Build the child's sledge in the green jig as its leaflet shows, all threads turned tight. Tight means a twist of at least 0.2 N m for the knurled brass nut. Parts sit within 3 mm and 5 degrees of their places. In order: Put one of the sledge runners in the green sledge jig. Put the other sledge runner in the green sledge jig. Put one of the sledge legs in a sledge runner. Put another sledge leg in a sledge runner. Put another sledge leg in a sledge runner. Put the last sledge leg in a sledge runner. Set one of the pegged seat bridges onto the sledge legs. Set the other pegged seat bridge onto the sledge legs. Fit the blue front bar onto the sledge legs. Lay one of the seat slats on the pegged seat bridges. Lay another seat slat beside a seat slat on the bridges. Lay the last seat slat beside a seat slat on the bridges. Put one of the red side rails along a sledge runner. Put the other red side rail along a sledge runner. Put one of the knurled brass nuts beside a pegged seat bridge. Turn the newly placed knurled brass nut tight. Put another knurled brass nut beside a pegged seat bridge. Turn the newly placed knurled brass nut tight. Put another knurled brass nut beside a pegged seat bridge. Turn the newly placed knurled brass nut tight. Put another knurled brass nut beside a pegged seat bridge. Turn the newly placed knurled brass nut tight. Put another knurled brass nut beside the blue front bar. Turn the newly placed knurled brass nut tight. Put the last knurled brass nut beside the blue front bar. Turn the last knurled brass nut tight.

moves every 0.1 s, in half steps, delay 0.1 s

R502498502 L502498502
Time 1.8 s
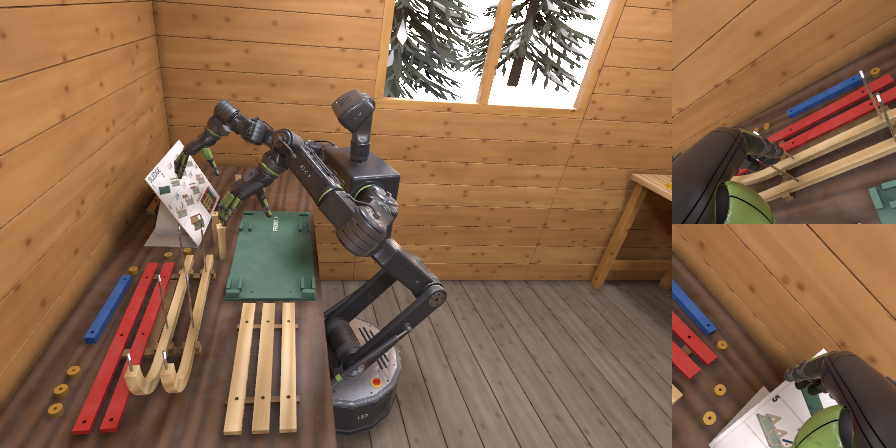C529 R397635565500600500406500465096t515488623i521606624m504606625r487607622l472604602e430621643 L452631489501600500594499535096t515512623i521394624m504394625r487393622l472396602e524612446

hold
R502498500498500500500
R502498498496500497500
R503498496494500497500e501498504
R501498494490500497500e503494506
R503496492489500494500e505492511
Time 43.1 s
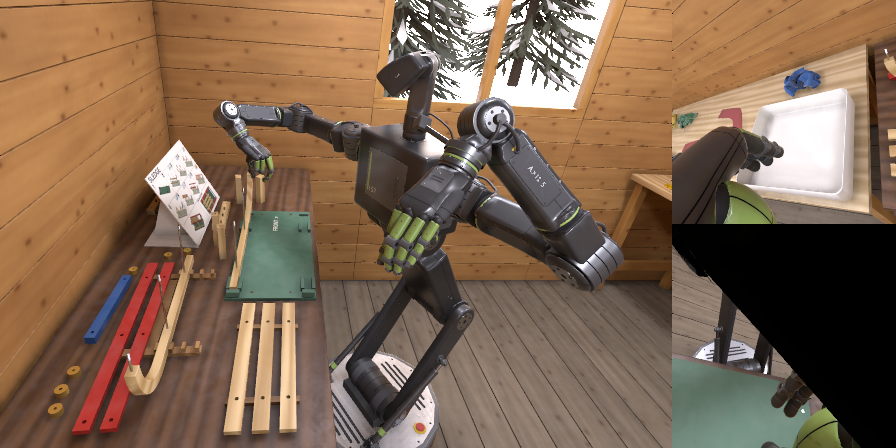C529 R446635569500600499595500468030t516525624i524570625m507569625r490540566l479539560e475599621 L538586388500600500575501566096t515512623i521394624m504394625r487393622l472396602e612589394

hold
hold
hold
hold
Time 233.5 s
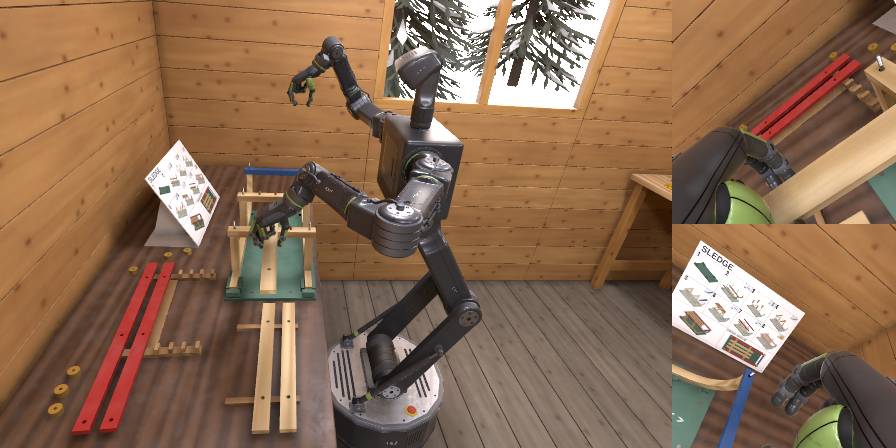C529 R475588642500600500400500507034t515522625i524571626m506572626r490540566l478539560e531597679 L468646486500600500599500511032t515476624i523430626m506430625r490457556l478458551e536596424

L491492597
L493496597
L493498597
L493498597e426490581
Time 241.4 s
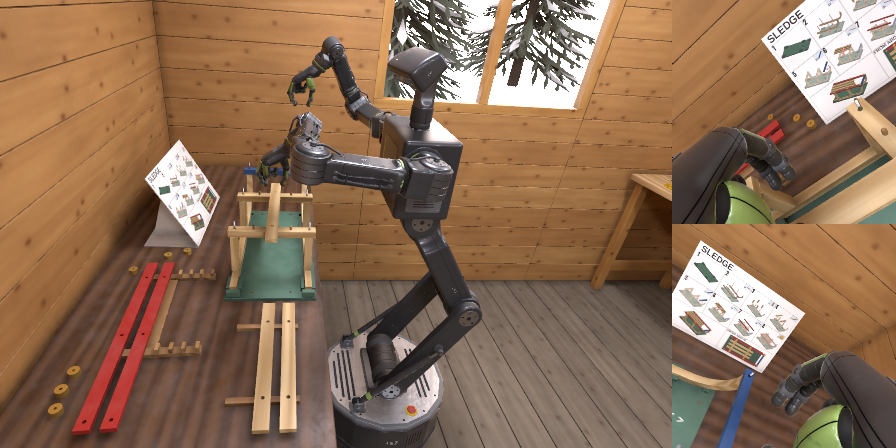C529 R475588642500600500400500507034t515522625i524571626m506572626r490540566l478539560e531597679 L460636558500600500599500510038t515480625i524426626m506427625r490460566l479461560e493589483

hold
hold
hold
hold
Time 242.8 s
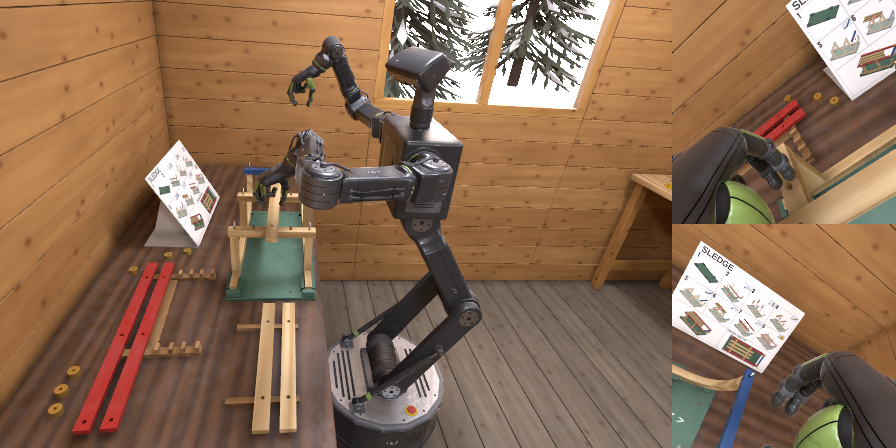C529 R475588642500600500400500507034t515522625i524571626m506572626r490540566l478539560e531597679 L463642530500600500599500510039t515480625i524426626m506426625r490460566l479461560e500592459

L512526387e569518406
Re498502499 L513526388e577512411
L513524390e582514422
L513528388e591516426
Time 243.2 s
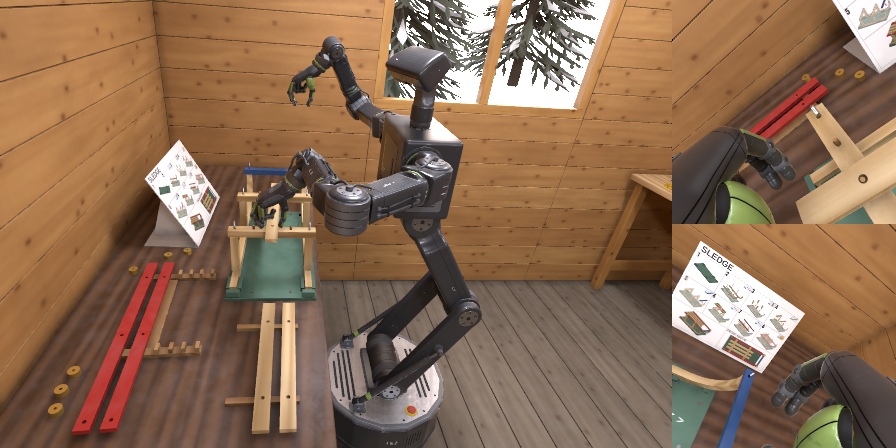C529 R475589642500600500400500507034t515522625i524571626m506572626r490540566l478539560e531597679 L465648507500600500599500510039t515480625i524426626m506426625r490460566l479461560e515596439

L511524389e592512433
L512526387e596512444
L513524390e597508452
R503498499 L513526388e595508462
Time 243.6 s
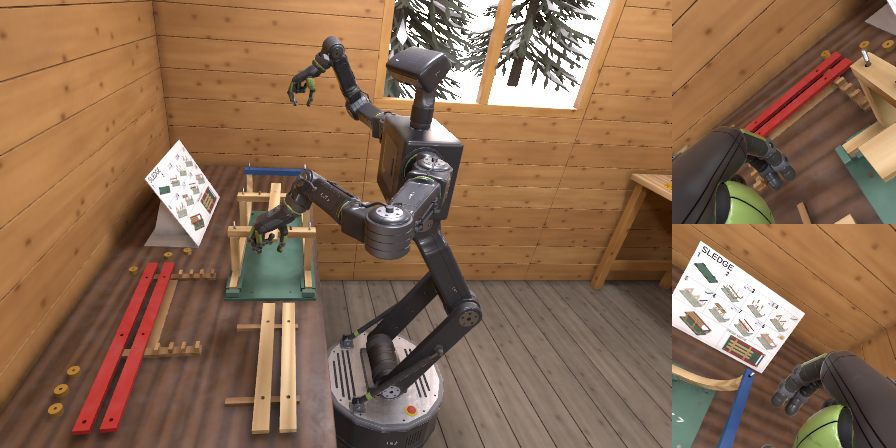C529 R475588642500600500400500507034t515522625i524571626m506572626r490540566l478539560e531597679 L468654484500600501599500510039t515480625i524426626m506426625r490460566l479461560e535599424

L513526388e589504471
L511528389
L512532392499500502500
L512536396
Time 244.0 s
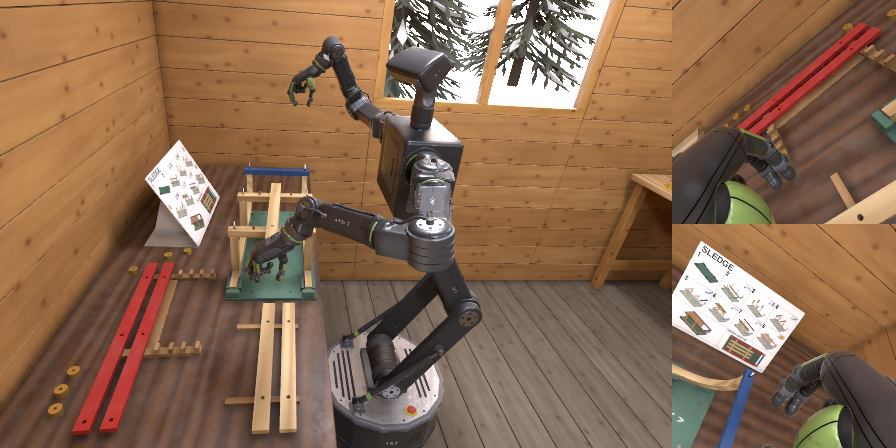C529 R475588642500600500400500507034t515522625i524571626m506572626r490540566l478539560e531597679 L470660460500600501599500510039t515480625i524426626m506426625r490460566l479461560e554600418

L511544404
L509552419
L508564440
L507574459
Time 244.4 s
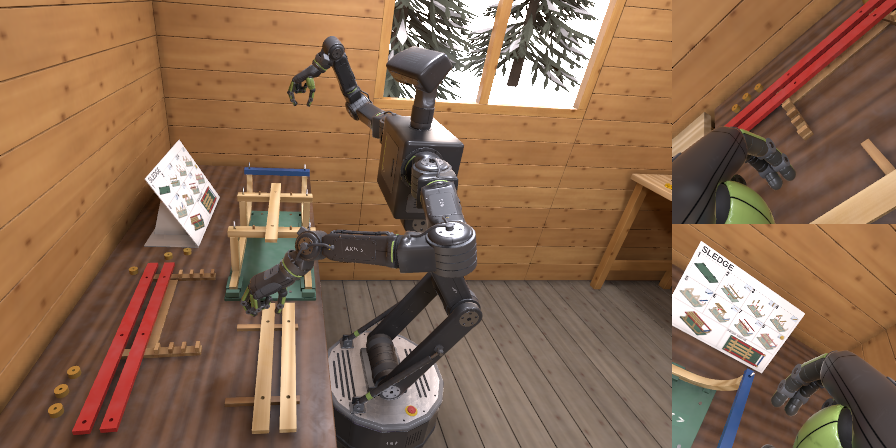C529 R475588641500600500400500507034t515522625i524571626m506572626r490540566l478539560e531597679 L472671441500600501599500510039t515480625i524426626m506426625r490460566l479461560e565602416

L504580480
L500576496
L501562503
L502540501
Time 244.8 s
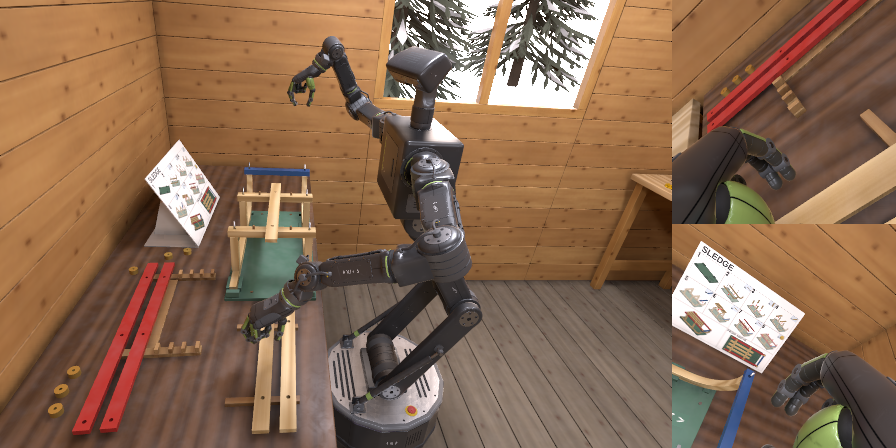C529 R475588641500600500400500507034t515522625i524571626m506572626r490540566l478539560e531597679 L472688437500600501599500510039t515480625i524426626m506426625r490460566l479461560e562605417

L502520501
hold
hold
hold
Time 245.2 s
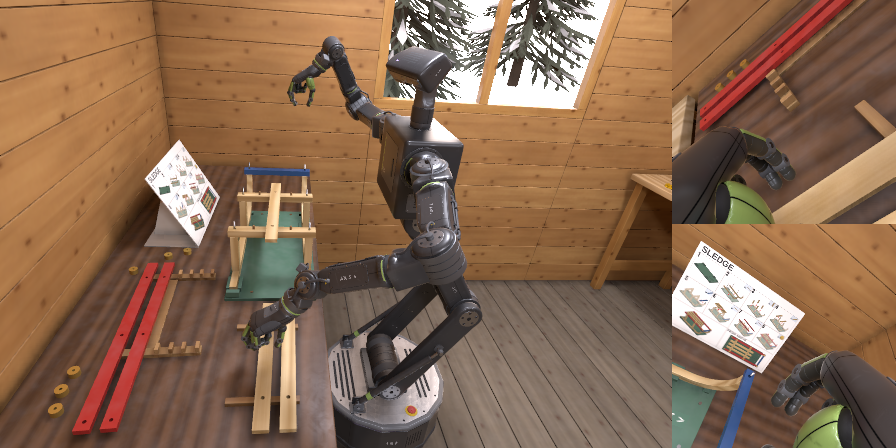C529 R475588642500600500400500507034t515522625i524571626m506572626r490540566l478539560e531597679 L472692437500600501599500510039t515480625i524426626m506426625r490460566l479461560e560607417

hold
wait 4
L501514503
L501532503498498499500
L502538501e476510505
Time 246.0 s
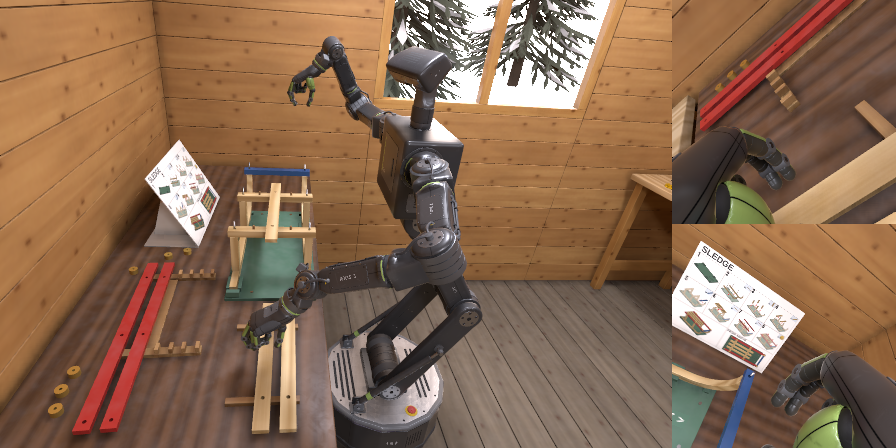C529 R475588642500600500400500507034t515522625i524571626m506572626r490540566l478539560e531597679 L472693437500600501599500510039t515480625i524426626m506426625r490460566l479461560e559607417

L500534500
L500530500
L504528502
L504514500
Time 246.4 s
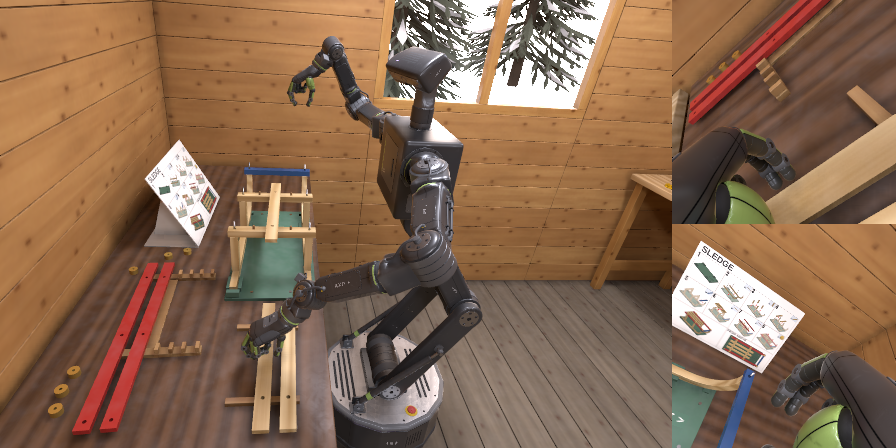C529 R475588642500600500400500507034t515522625i524571626m506572626r490540566l478539560e531597679 L472701438500600500599500511039t515480625i524426626m506426625r490460566l479461560e555609418

hold
L502498501
Lt500493500i500506500m500505500
hold
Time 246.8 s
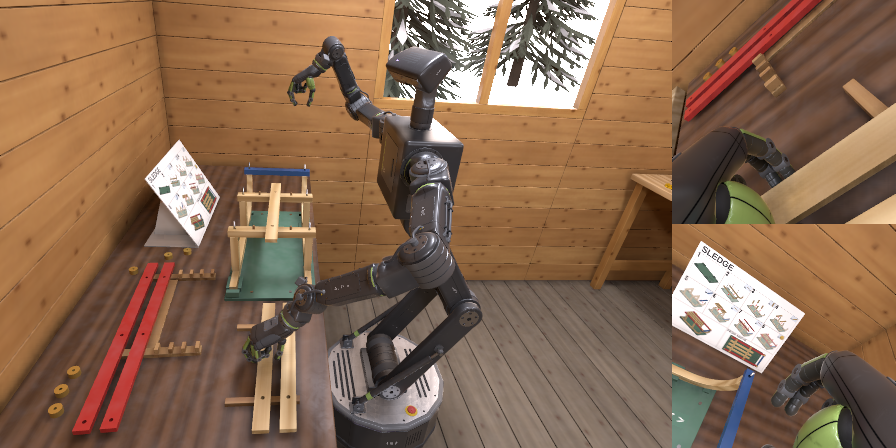C529 R475588642500600500400500507034t515522625i524571626m506572626r490540566l478539560e531597679 L472703438500600500599500511039t515480625i524426626m506426625r490460566l479461560e555610419

Li499503500m500505500
Lt500496499i499502499m500501499
Lt500492498i499504499m500503499r500500499l500499498
Lt501488497i499506499m500505498r500500497l501500497
hold
Lr500500497l501500497
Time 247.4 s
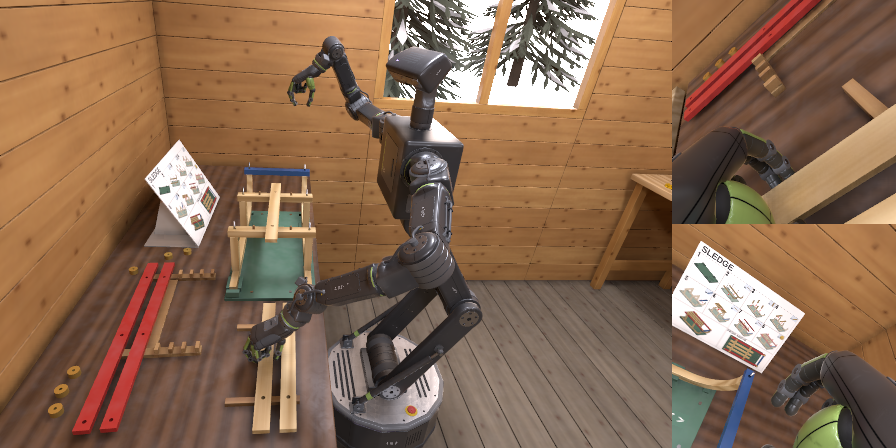C529 R475588642500600500400500507034t515522625i524571626m506572626r490540566l478539560e531597679 L472703438500600500599500511032t515476625i524429626m506429625r490460564l479461558e554610419

Li500507498r500500497
Ll500500498
Li500506499r500500497l500500498
L502494501
L500480500r500499497l500499498
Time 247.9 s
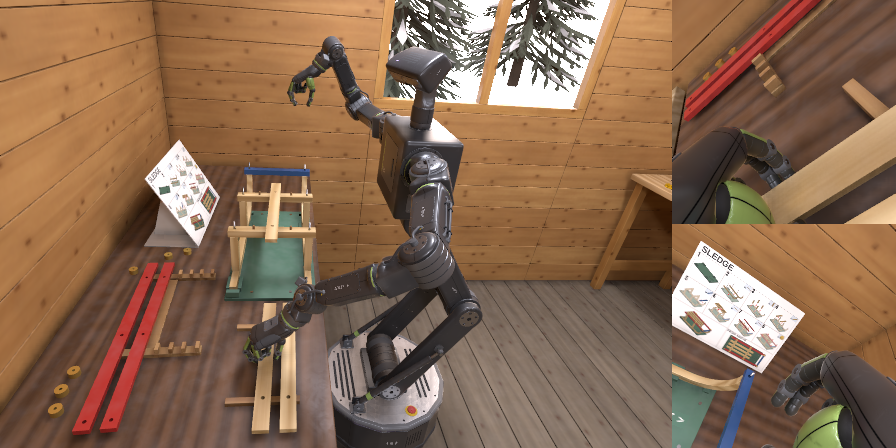C529 R475588642500600500400500507034t515522625i524571626m506572626r490540566l478539560e531597679 L472703438500600500599500511032t515476625i524430625m506429625r490460560l479461555e554610419

L501460498
L503438499
L502422501r499499498l500499498
L502410501
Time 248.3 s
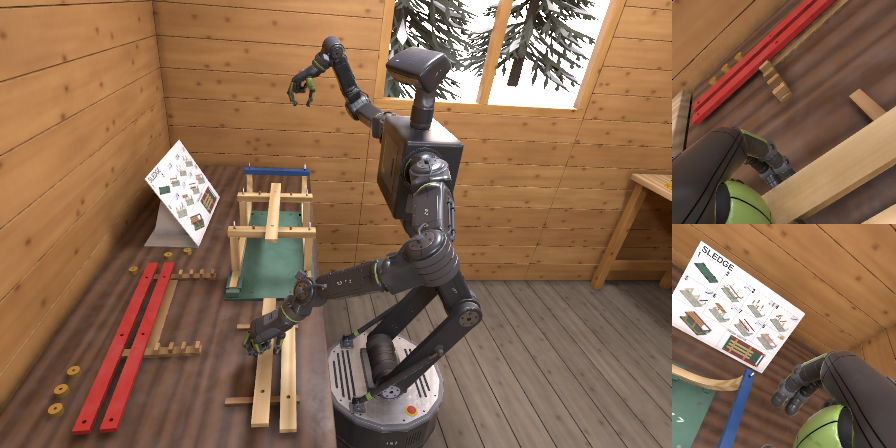C529 R475588641500600500400500507034t515522625i524571626m506572626r490540566l478539560e531597679 L472696437500600500599500511032t515476625i524430626m506429625r491459558l479460553e558607418

L502402501
L502400501
L501400503r500498499l500499500
L500400511
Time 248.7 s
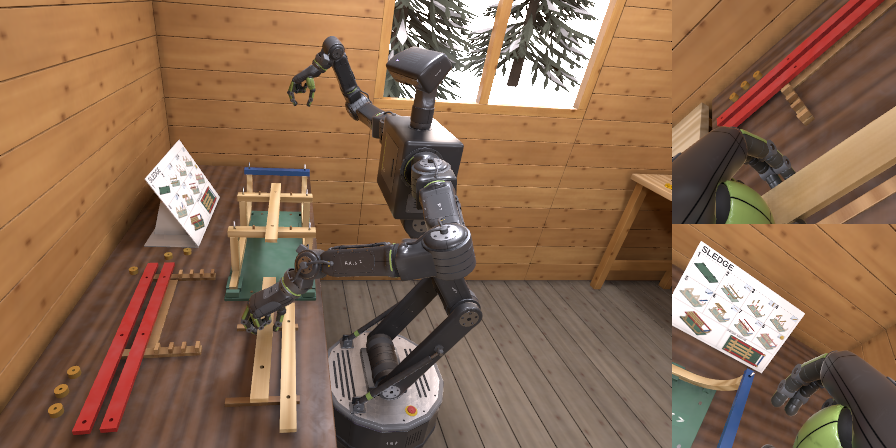C529 R475588642500600500400500507034t515522625i524571626m506572626r490540566l478539560e531597679 L472676438500600500599500511032t515476625i524430626m506429625r490458556l478459551e565603416

L499402523
L494410539
L490418554
L486434572
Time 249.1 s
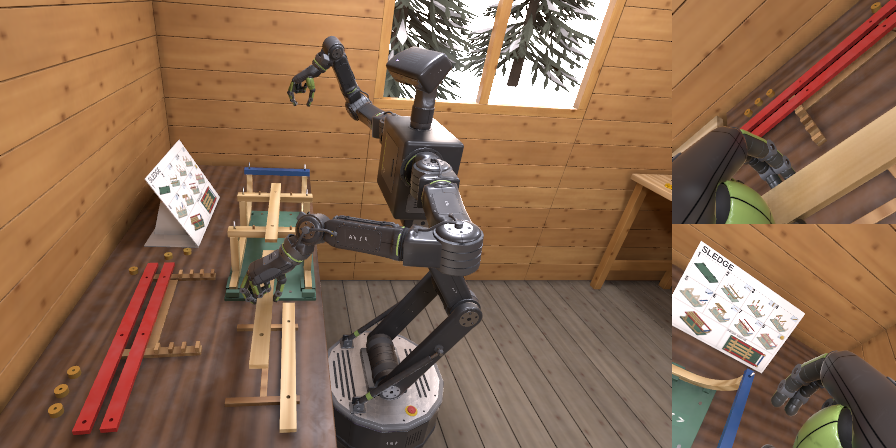C529 R475588641500600500400500507034t515522625i524571626m506572626r490540566l478539560e531597679 L471656442500600500599500511032t515476625i524430626m506429625r490457556l478458551e566600416

Re501500498 L484452582e445484507
L483468591
L481480594502500501500
L481492599
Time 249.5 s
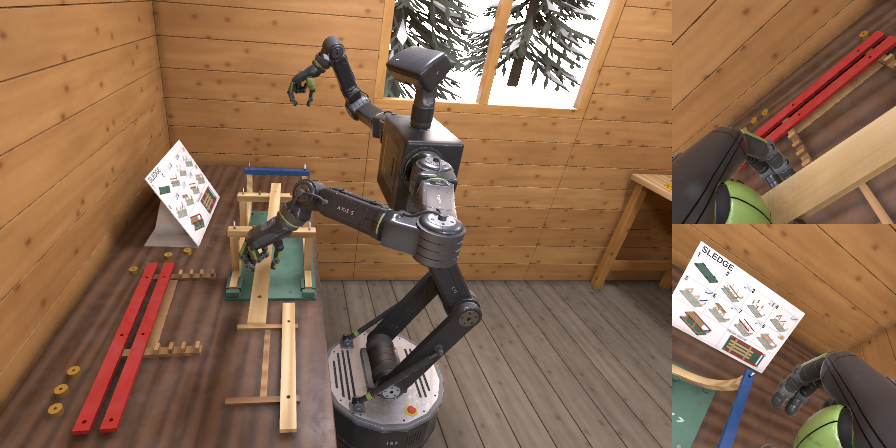C529 R475588641500600500400500507034t515522625i524571626m506572626r490540566l478539560e531597679 L467645459500600500599500511032t515476625i524430626m506429625r490457556l478458551e555597418

L482494597e418488528
L481496599
L480496596
L482498597
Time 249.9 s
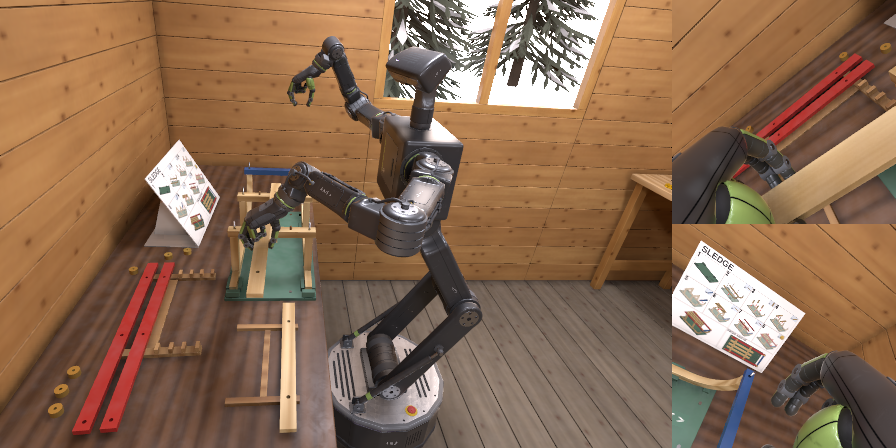C529 R475588642500600500400500507034t515522625i524571626m506572626r490540566l478539560e530598679 L463644480500600500599500511032t515476625i524430626m506429625r490457556l478458551e538596423

L482498597
L482498597
L483496595e424490565
L483496595
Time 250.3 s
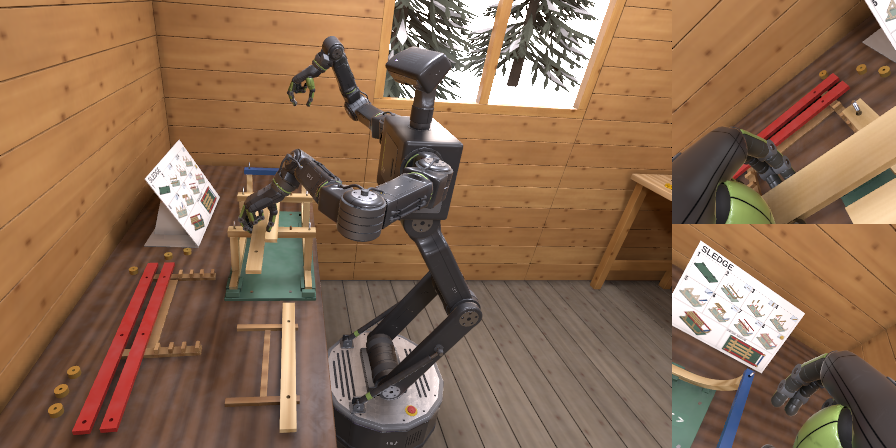C529 R475588642500600500400500507034t515522625i524571626m506572626r490540566l478539560e530598679 L458645501500600500599500511032t515476625i524430626m506429625r490457556l478458551e519595435

L483496595
L483498595502502501500
L483498595e445498581
Re502498501 L483498595e450492590
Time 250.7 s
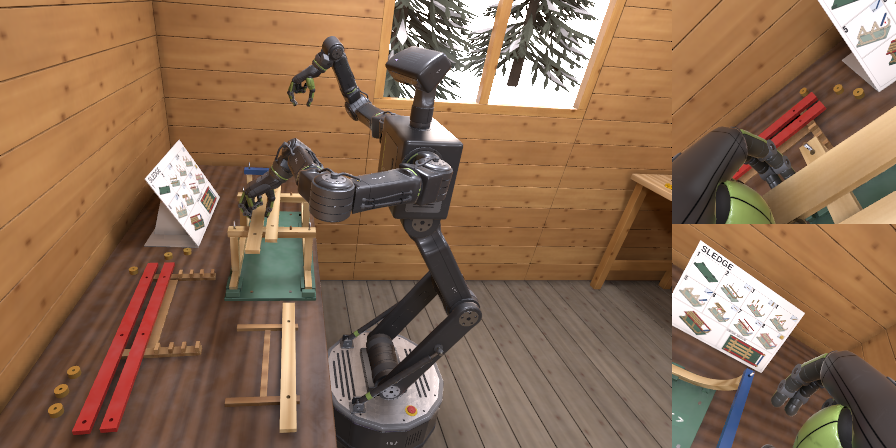C529 R475588642500600500400500507034t515522625i524571626m506572626r490540566l478539560e531597679 L454644521500600500599500511032t515476625i524430626m506429625r490457556l478458551e505594451

L481498594
L484500593
L483498591
L486504579
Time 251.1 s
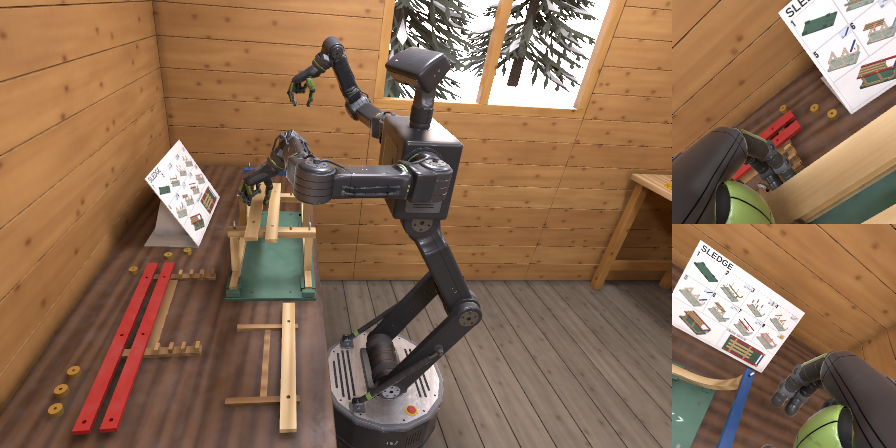C529 R475588642500600500400500507034t515522625i524571626m506572626r490540566l478539560e531597679 L449645542500600500599500510032t515476625i524430626m506429625r490457556l478458551e495594470

L489506565
L495510541
L498518519e496506524
L501518503
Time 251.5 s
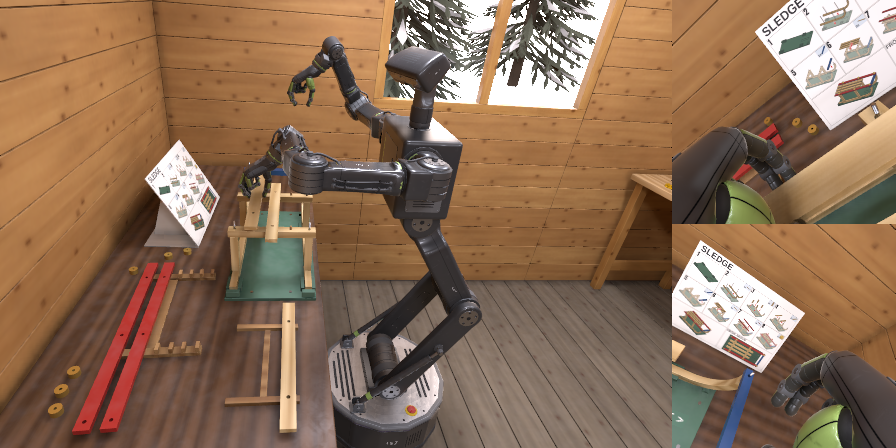C529 R475588642500600500400500507034t515522625i524571626m506572626r490540566l478539560e531597679 L446647557500600500599500510032t515476625i524430626m506429625r490457556l478458551e492596484

L501512498
L503510499
L503512499
L503510499
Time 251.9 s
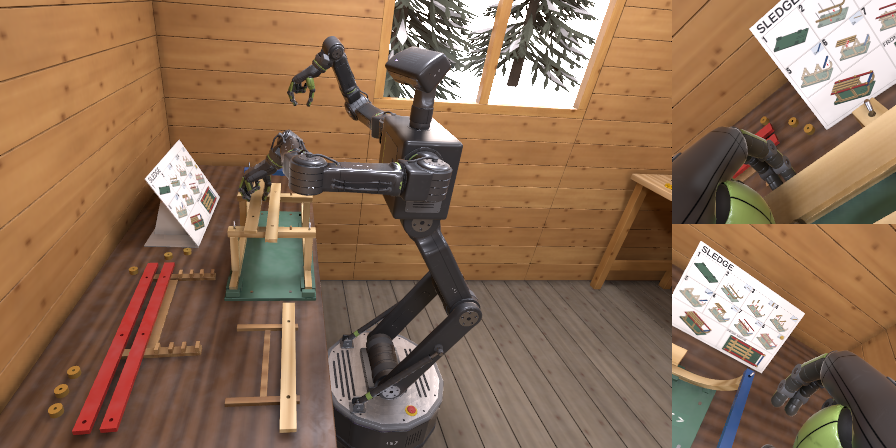C529 R475588642500600500400500507034t515522625i524571626m506572626r490540566l478539560e530597679 L446650557499600500599500510032t515476625i524430626m506429625r490457556l478458551e492597485

L503506499
L503502497500500500500
hold
hold
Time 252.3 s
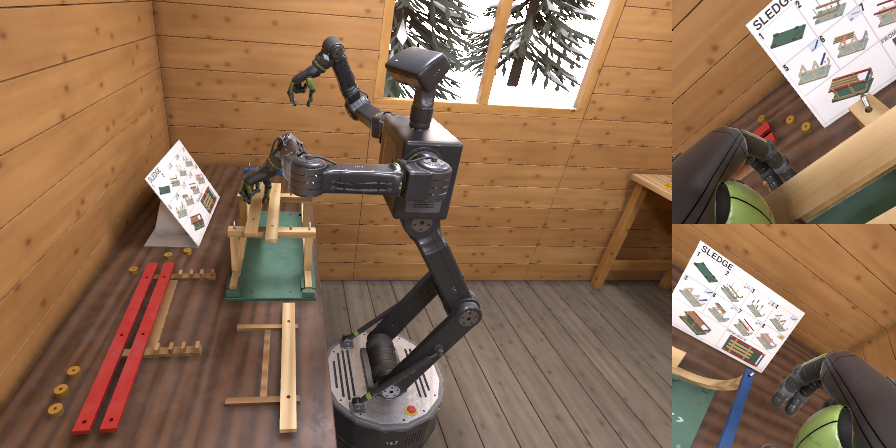C529 R475588642500600500400500507034t515522625i524571626m506572626r490540566l478539560e531597679 L446653557500600500599500510032t515476625i524430626m506429625r490457556l478458551e492598485

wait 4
L503496497
hold
hold
hold
L502502496498500499500
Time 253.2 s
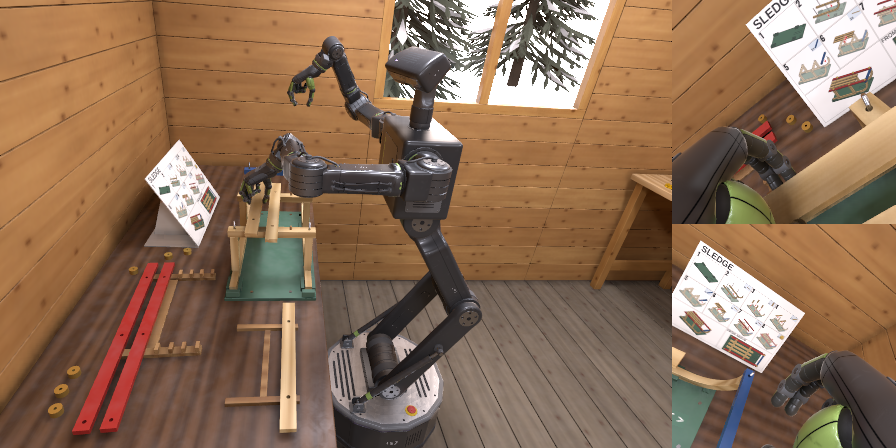C529 R475588642500600500400500507034t515522625i524571626m506572626r490540566l478539560e531597679 L446653557500600500599500510032t515476625i524430626m506429625r490457556l478458551e492598485

L502506494496498500500
L502510494496498500500
L503508497497500501500
L503504497497500501500
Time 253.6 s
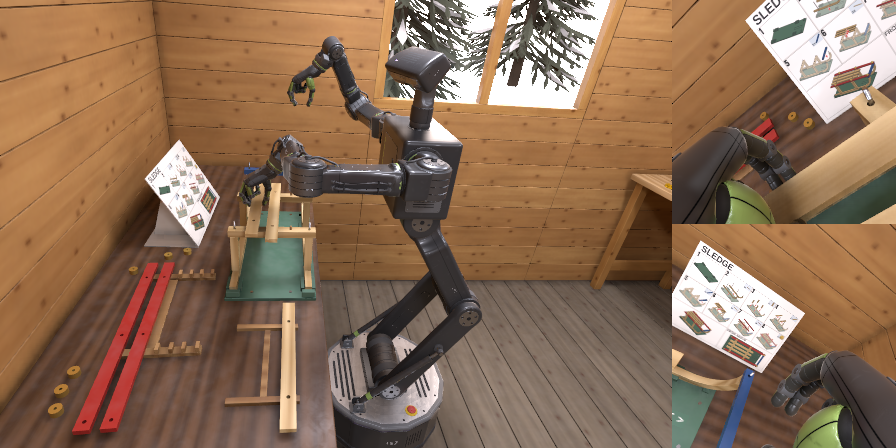C529 R475588642500600500400500507034t515522625i524571626m506572626r490540566l478539560e531597679 L446654556500600498599500511032t515476625i524430626m506429625r490457556l478458551e491599485

hold
L501500498
L501504498
L503508499
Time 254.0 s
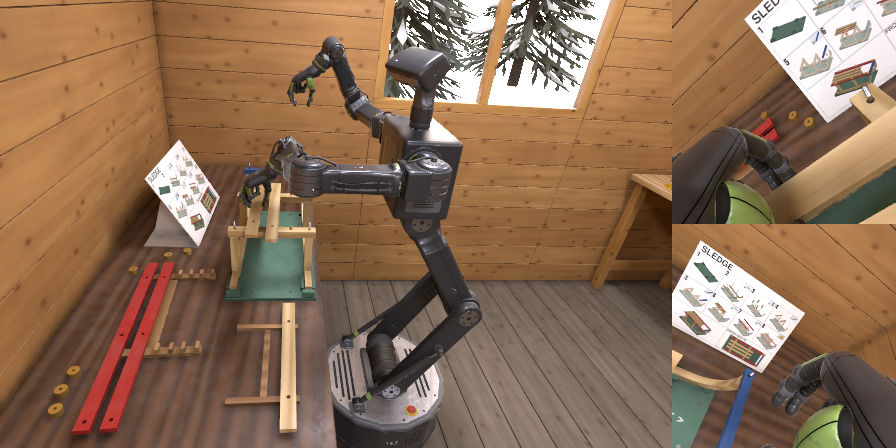C529 R475588642500600500400500507034t515522625i524571626m506572626r490540566l478539560e531597679 L446655556499600497599501511032t515476625i524430626m506429625r490457556l478458551e491599486

L503506497
L503502497
hold
hold
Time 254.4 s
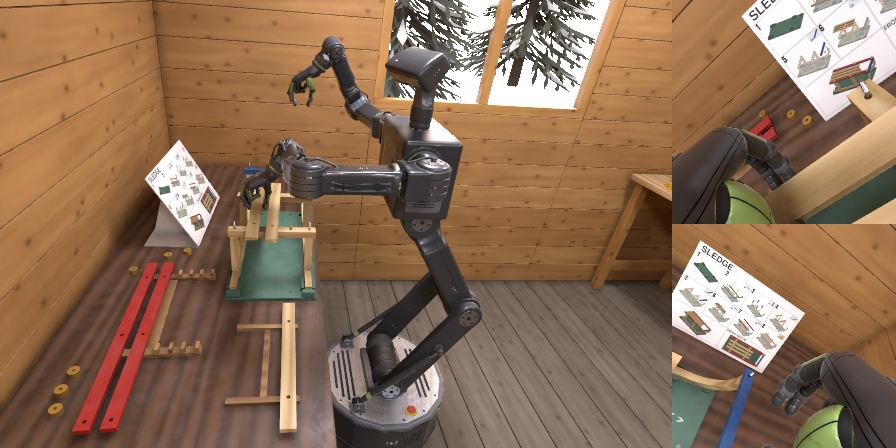C529 R475588642500600500400500507034t515522625i524571626m506572626r490540566l478539560e531597679 L446657556500600497599501511032t515476625i524430626m506429625r490457556l478458551e491600486

L503504499
L503510499502500501500
L503508499
Lt502492498i499505499m500504499
Lt501497500i500502500m500501500
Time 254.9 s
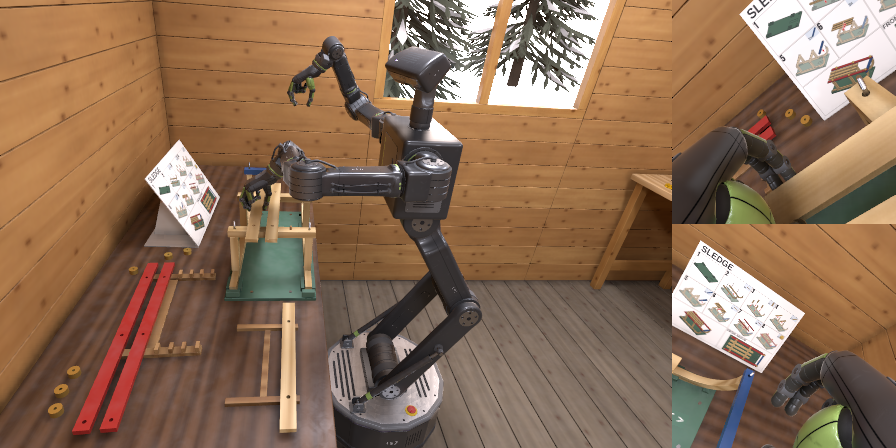C529 R475588642500600500400500507034t515522625i524571626m506572626r490540566l478539560e531597679 L446659557499600497599501511032t515476625i524430626m506429625r490457556l478458551e491601486

Lt500501500i500499500m500499500
Lt500503500i500496500m500497500
Lm500497500
Lt500502500
Lm500500499r500502502l500501502
Li500501500m500501500r500501504
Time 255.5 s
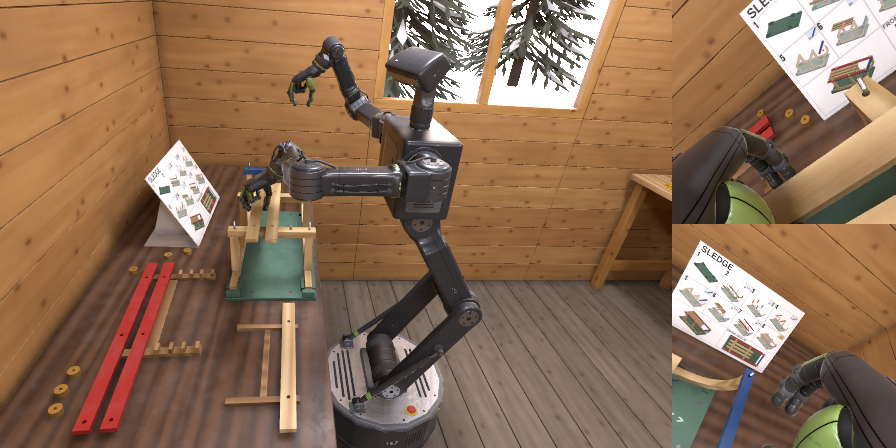C529 R475588642500600500400500507034t515522625i524571626m506572626r490540566l478539560e531597679 L446659557499600497599501511038t515479625i524426626m506426625r490457556l478458551e491601486

Lr500502507l501502505
Ll501501503
Lr500501503l501502504
L501496498r500500502l501502503
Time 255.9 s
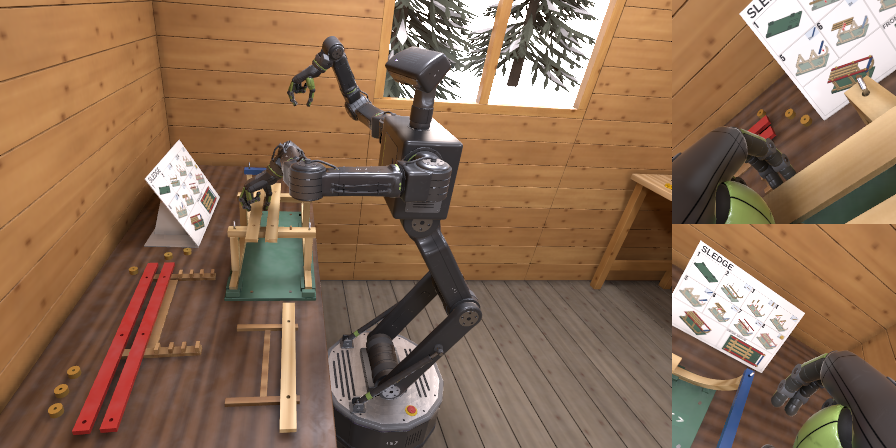C529 R475588642500600500400500507034t515522625i524571626m506572626r490540566l478539560e531597679 L446659557499600497599501511038t515480625i524427626m506427625r490459562l478460555e491601486

L501480498r500500502
L503462499r500500502l500500502
L503448497r500500502e501468498
L503440497502500501500e502462496
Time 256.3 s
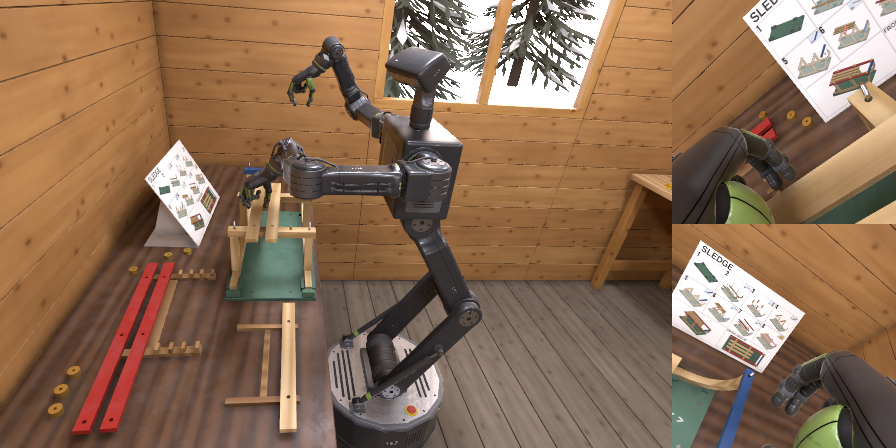C529 R475588642500600500400500507034t515522625i524571626m506572626r490540566l478539560e531597679 L446655557499600497599501511038t515480625i524427626m506427625r490459564l479462558e491600486

L502430496503500499500
L502426496503500499500
L501436498503500499500
L503456499503500499500
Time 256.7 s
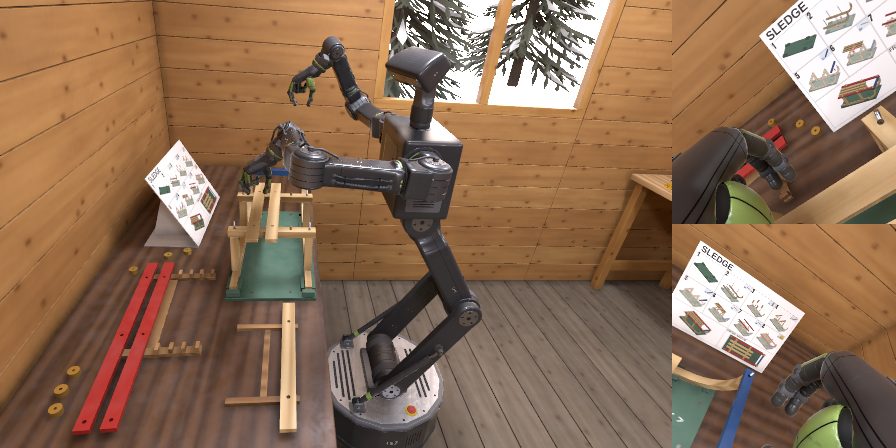C529 R475588642500600500400500507034t515522625i524571626m506572626r490540566l478539560e531597679 L446641556499600499599501511038t515480625i524427626m506427625r490459566l479461559e492592485

L503478497
hold
hold
L503498499
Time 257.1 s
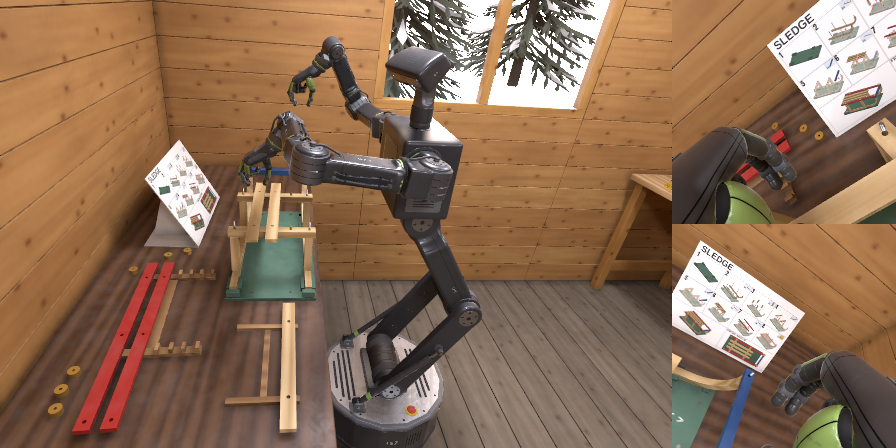C529 R475588642500600500400500507034t515522625i524571626m506572626r490540566l478539560e531597679 L446636556500600500599500511038t515480625i524427626m506427625r490459566l479461559e492589484

L504498495m500499500
L509502480
L516508459
L522514433e513504440
L528520414e521504422
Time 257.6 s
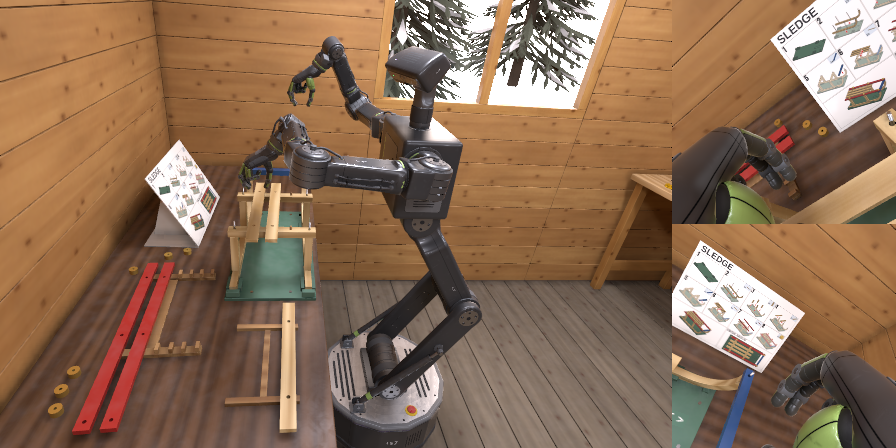C529 R475588642500600500400500507034t515522625i524571626m506572626r490540566l478539560e531597679 L448637551500600500599500511039t515480625i524427626m506426625r490459566l479461559e493590480

L534522401
L539524395
L538526392
L537526394
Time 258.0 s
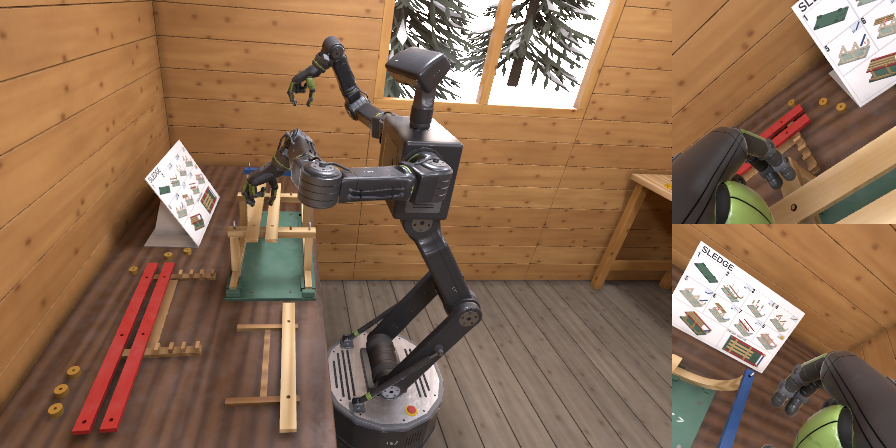C529 R475588642500600500400500507034t515522625i524571626m506572626r490540566l478539560e530597679 L455642530500600500599500511039t515480625i524427626m506426625r490459566l479461559e500592460

L537524394e566510407
L538526392
L538524392
L538526392
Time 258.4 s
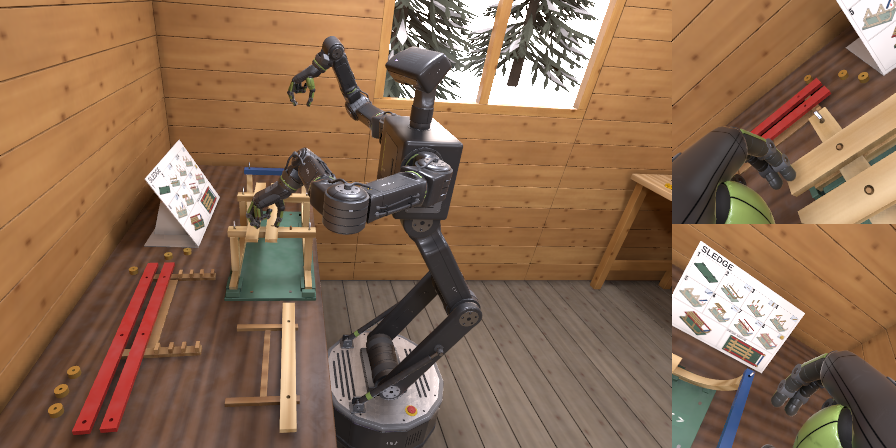C529 R475588642500600500400500507034t515522625i524571626m506572626r490540566l478539560e531597679 L463648507500600500599500511039t515480625i524427626m506426625r490459566l479461559e514596440

L538526392
L538526392e608508437
L538526392e613504446
L538526392499502502500e617504457
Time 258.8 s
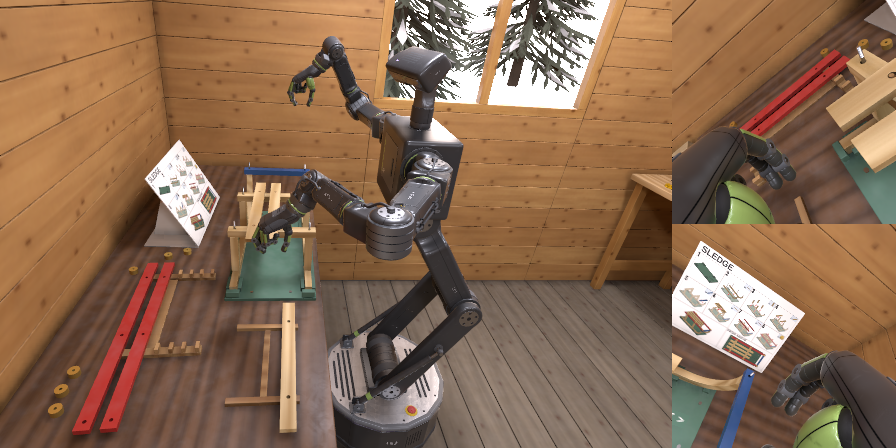C529 R475588642500600500400500507034t515522625i524571626m506572626r490540566l478539560e531597679 L471654484500600501599500511039t515480625i524427626m506426625r490459566l479461559e536599424

L538528392
L538526392498500499500
L537530394
L535536398
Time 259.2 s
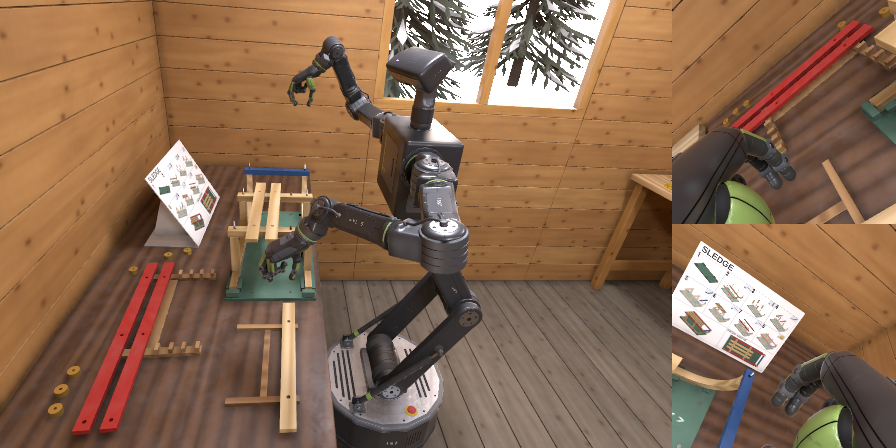C529 R475588642500600500400500507034t515522625i524571626m506572626r490540566l478539560e531597679 L479660462500600500599500510039t515480625i524427626m506426625r490459566l479461559e561600417

L533544408
L529550419
L522564438
L515574456
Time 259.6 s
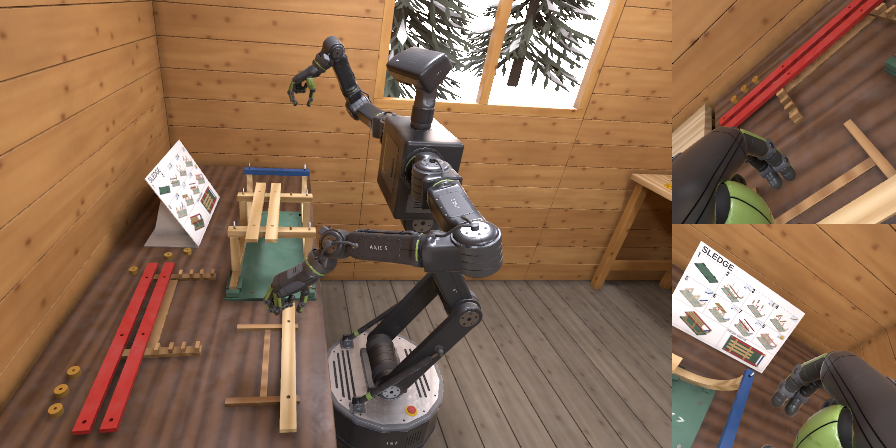C529 R475588642500600500400500507034t515522625i524571626m506572626r490540566l478539560e531597679 L485671443500600500599500511039t515480625i524427626m506426625r490459566l479461559e576600416

L509580480
L502578494
L501564503
L501544503
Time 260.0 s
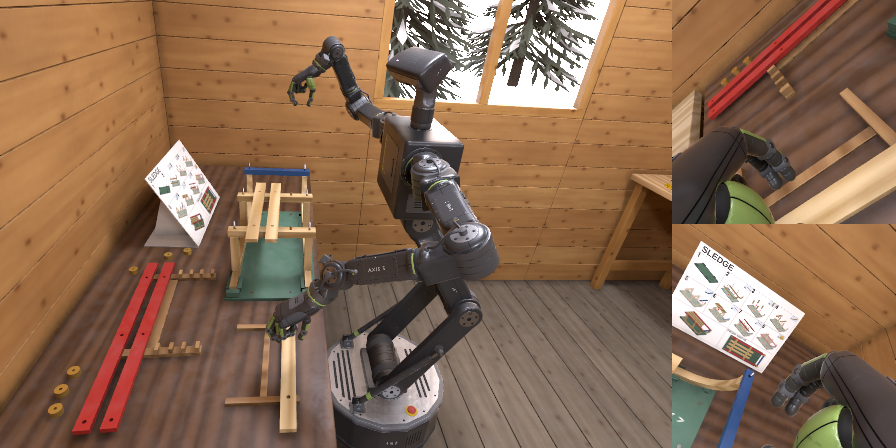C529 R475588641500600500400500507034t515522625i524571626m506572626r490540566l478539560e531597679 L487688439501600500599499511039t515480625i524427626m506426625r490459566l479461559e574602416

L502522501
hold
hold
hold
hold
